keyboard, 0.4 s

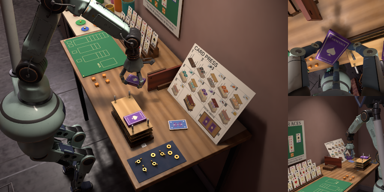R -50 935 1041, 0 100 1, -40 0 -91, 69, tips 0 -48 147, 34 21 146, -34 21 146. Base. Camera 1079, 0 71 71, 100 0 0

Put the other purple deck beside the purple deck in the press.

> a8 r33 s65 q31 x15 index 1 -1 0 middle -1 -1 0
